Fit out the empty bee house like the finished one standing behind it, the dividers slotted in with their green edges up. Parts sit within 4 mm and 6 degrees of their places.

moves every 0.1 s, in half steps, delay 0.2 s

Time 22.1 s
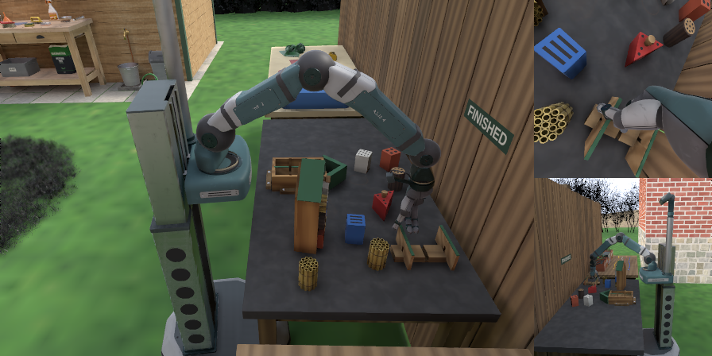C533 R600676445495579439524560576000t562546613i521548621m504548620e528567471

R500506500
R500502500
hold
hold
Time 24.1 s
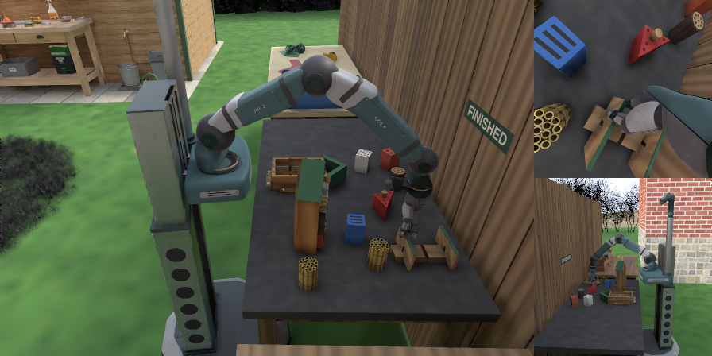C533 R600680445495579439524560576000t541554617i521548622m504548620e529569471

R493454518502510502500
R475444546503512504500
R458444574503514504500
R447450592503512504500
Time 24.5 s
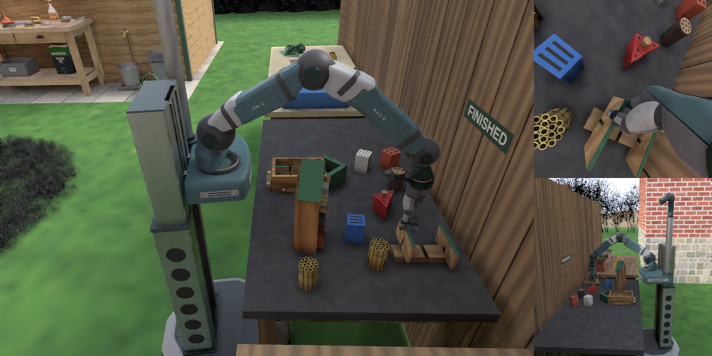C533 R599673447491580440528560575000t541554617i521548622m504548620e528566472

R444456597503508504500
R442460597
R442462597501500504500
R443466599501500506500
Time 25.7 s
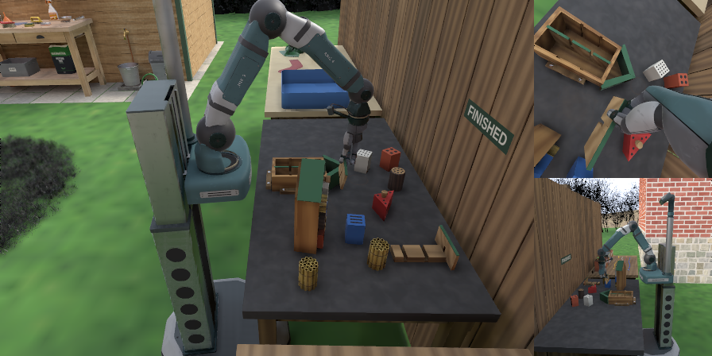C533 R563653509484581443527559576000t541554617i521548622m504548620e500540498

R441512604499496504500
R443516599499494504500
R446520595498494502500
R455524579498496502500
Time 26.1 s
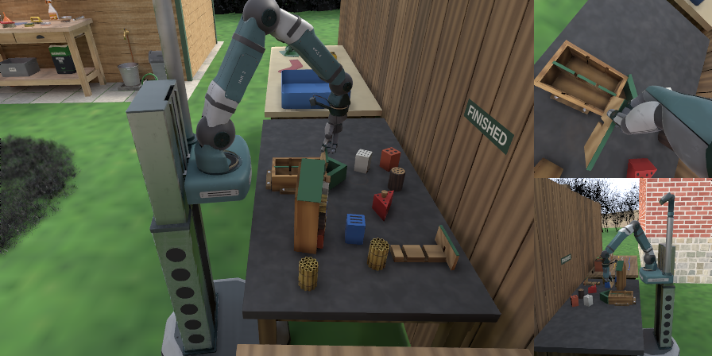C533 R550655530483580442523560577000t541554617i521548622m504548620e496539506

R467524558
R479524537
R488524521
R496518509500498500500
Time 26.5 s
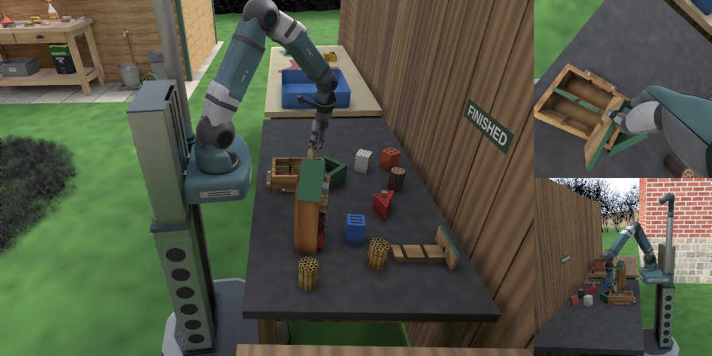C533 R542660545483579441520561576000t541554617i521548622m504548620e495541514

R498512502
R500506500500500500500
hold
hold
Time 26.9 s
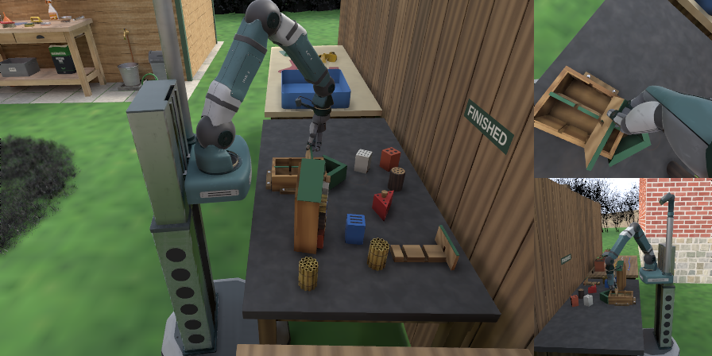C533 R540663547484579441519561577000t541554617i521548622m504548620e496543517

hold
R500502498
R502504498502498500500
R500506500
R498508500
R498510500500500500500
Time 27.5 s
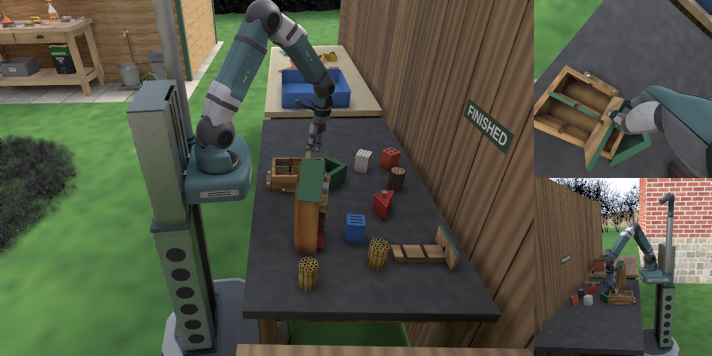C533 R541664547484579441519561577000t541554617i521548622m504548620e497543517

R498510500
R498508500
R498508500
R496510501
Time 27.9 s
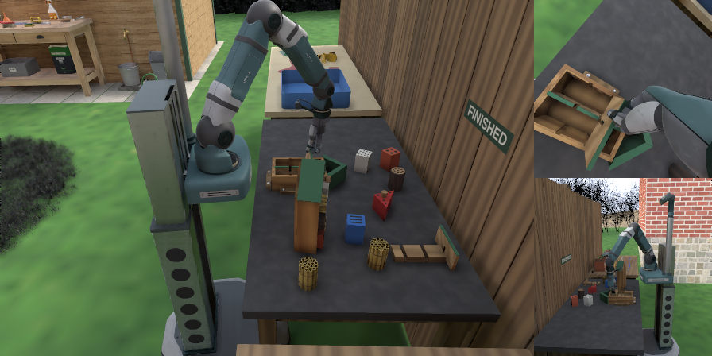C533 R540666547484579441519561577000t541554617i521548622m504548620e497543517

R496510501500498500500
R494506501
R494504501
R496504499
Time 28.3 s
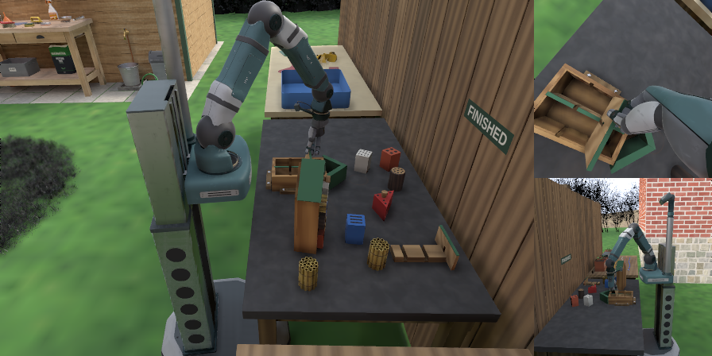C533 R540668547485579441519561577000t541554617i521548622m504548620e498544518

R498502498
hold
hold
R494504501500498500500
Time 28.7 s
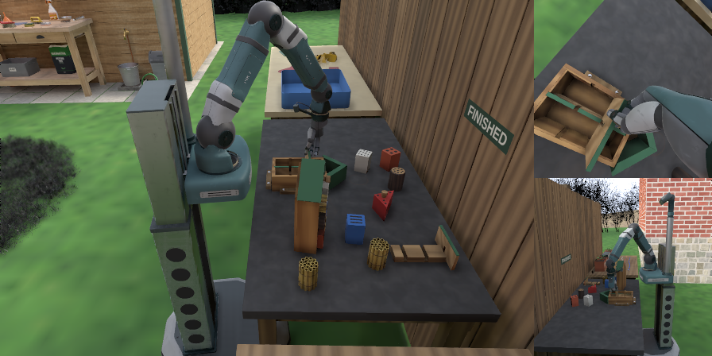C533 R539668548485579441518561577000t541554617i521548621m504548620e498544519

R490512502
R490520500500498500500
R492526500
R493532497
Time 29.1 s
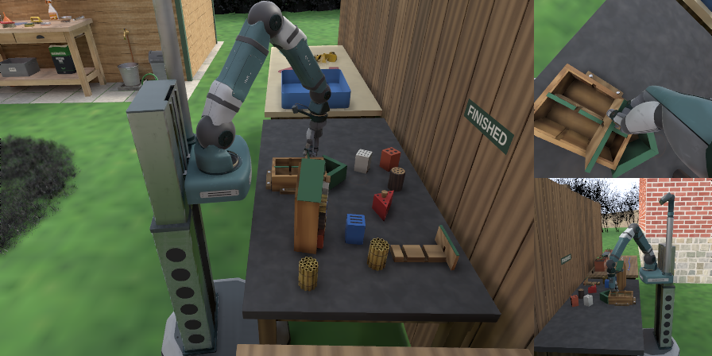C533 R538670548486579441518561578000t542554617i521547621m504548620e498544519

R495536497
R497530496
R497522496
hold
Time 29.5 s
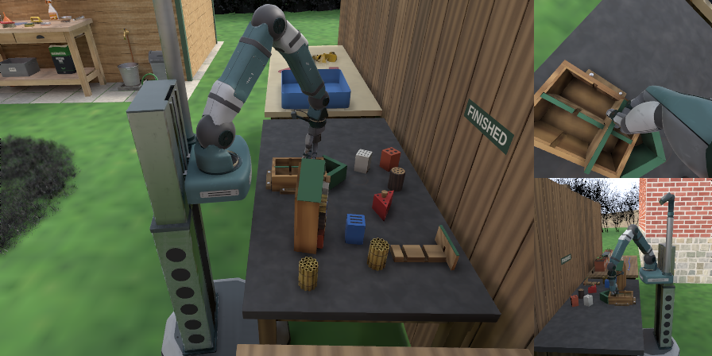C533 R537676548486580441517561578000t542553617i521546621m504548620e500547521

hold
hold
Rt511494500i499502501
Rt513490501i498503502
Rt513487501i498504502
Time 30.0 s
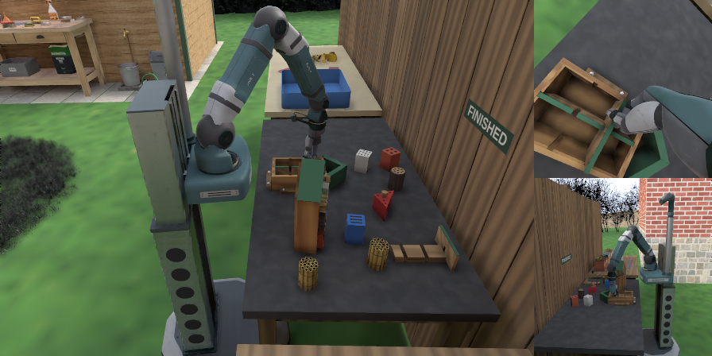C533 R537677548487580441517561578000t542553617i521546621m504548620e501548522

Rt512496497
Rt511504493i501500500
Rt511509491i501498499m501500500
Rt509508493
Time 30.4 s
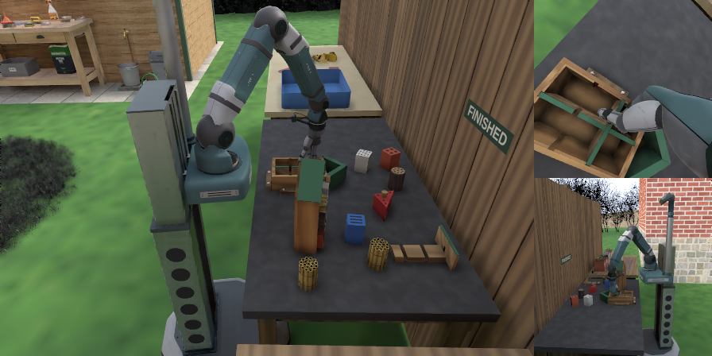C533 R537678548486579441517561578000t556543617i519550623m504548620e501548522

Rt505505496m501501500
Rt502502498
Rm499502500
Rm498502501
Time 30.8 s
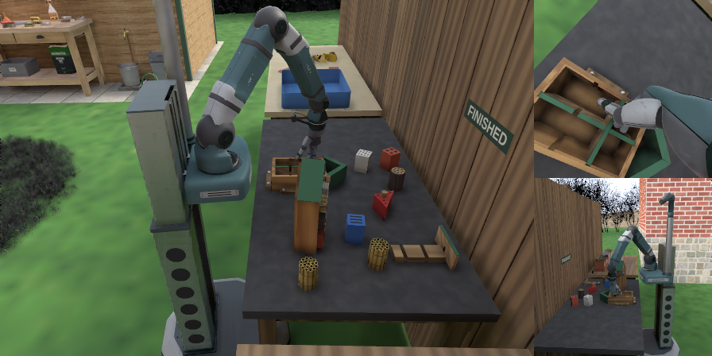C533 R537678548486579441517561577000t569552608i520548622m505548620e501548522

hold
hold
R504502499m499500501
R506498499m500499501
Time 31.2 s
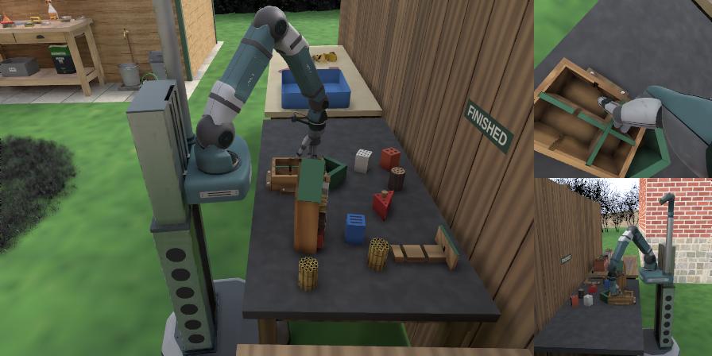C533 R537678548486579441517561578000t569552608i520548622m504549620e501548522

R504484499m501498500
R505468495t498498502
R520452476502498500500t496496504m501500499
R541448453502496498500t495496504
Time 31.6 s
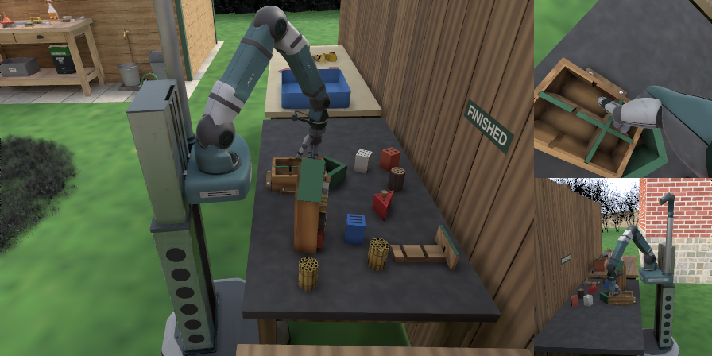C533 R538674548486579441517561577000t569552608i520548622m504548621e500547521

R563460428503500495500t495496504
R578476413503504495500
R585486405501506496500
R587492405501506496500t499499501
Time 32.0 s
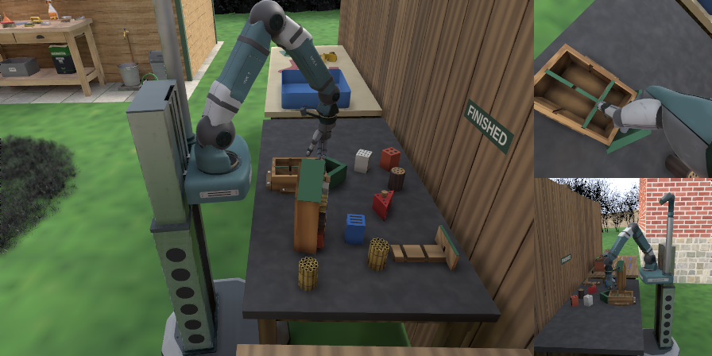C533 R548667537488581442519559579000t563548612i520548622m505548620e499543514

R587494405501508496500
R584496403499506496500
R586496403499506496500
R586496403499504496500
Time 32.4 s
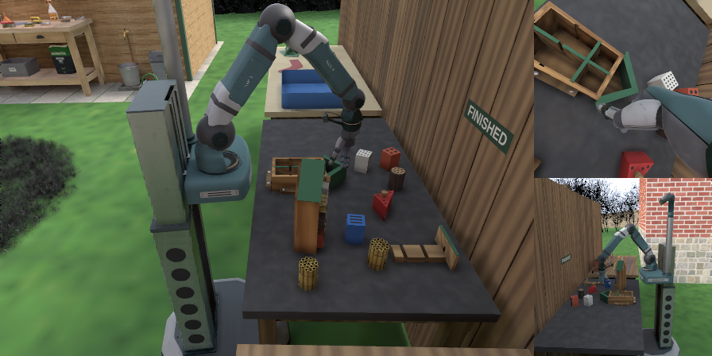C533 R568665514488581443525558578000t562547614i520548622m505548620e508545502

R586498403499502494500
R586498403499502494500
R584500403499502494500
R584500403499500494500
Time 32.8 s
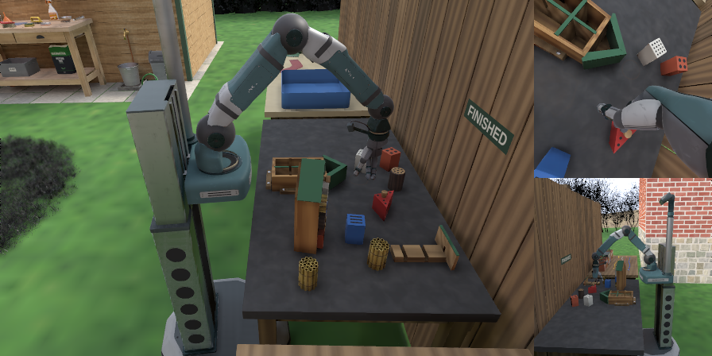C533 R583664496488581443528558577000t562547614i520548622m505548620e514549496

R585500405497498495500
R585502405497496496500
R584504403497496496500
R584506403497494495500
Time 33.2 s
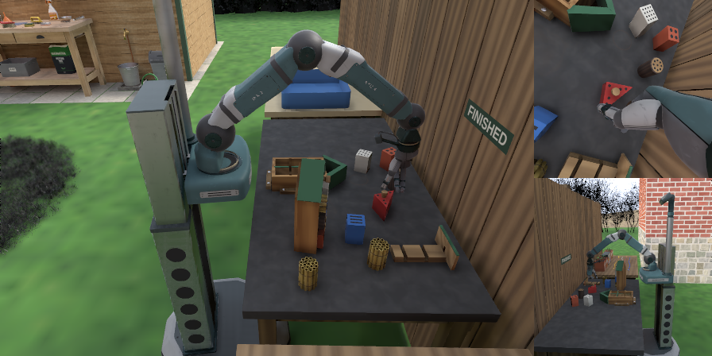C533 R603664474491581442530558576000t562547614i520548622m505548620e526561485

R584508403497494495500
R581512408497492495500
R573518420497492495500
R560522433497494496500
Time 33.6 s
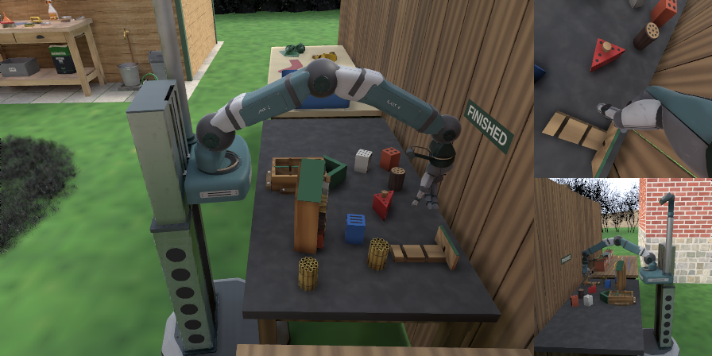C533 R619665456495580440528559576000t562547614i520548622m505548620e533573478

R538522456497496496500
R518520478
R507510493
hold
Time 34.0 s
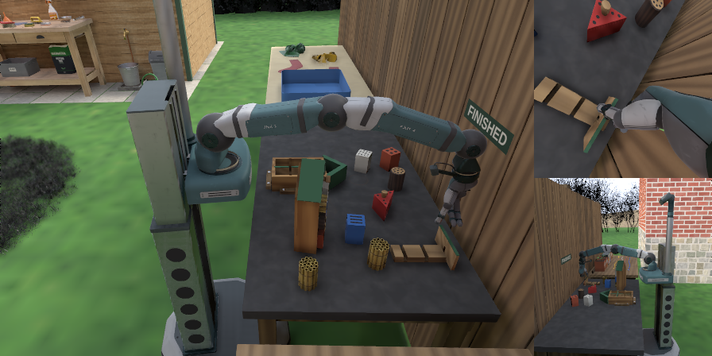C533 R629669444498579439527559576000t562547614i520548622m505548620e540594471

hold
hold
R498516500
R496534503
R496542503500502500500
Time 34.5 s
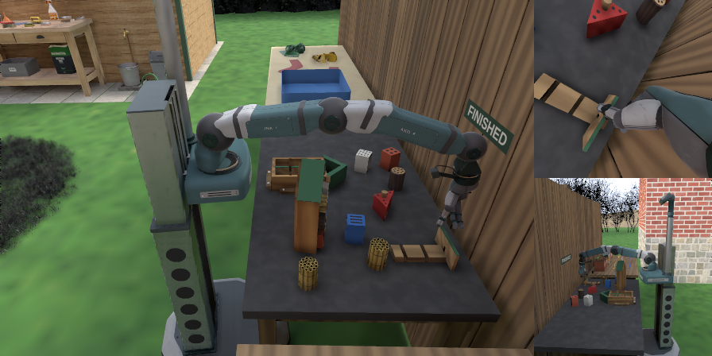C533 R630670443499579439527559576000t562547614i520548622m505548620e541596471

R498538500
R500528500500500500500
R500516500
R500506500
